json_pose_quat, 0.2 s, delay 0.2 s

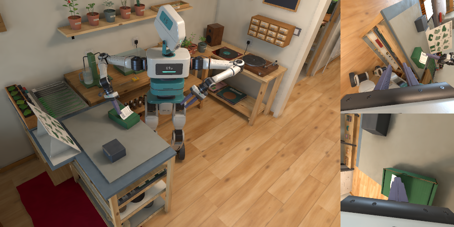R 282 -386 115, 34 36 -87, -60 -63 -50, 0. L 299 109 191, 7 -69 -72, 7 -72 69, 40. Base. Camera 1751 -194 1307, -77 11 -63, 10 99 5
{"right": {"position": [0.282, -0.386, 0.115], "rotation": [0.240, -0.896, 0.361, -0.095], "gripper": 0.000}, "left": {"position": [0.299, 0.109, 0.191], "rotation": [0.373, 0.927, 0.047, 0.019], "gripper": 0.040}, "base": [0.000, 0.000, 0.000]}

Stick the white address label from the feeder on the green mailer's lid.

{"right": {"position": [0.276, -0.392, 0.087], "rotation": [0.149, -0.916, 0.367, -0.060]}}
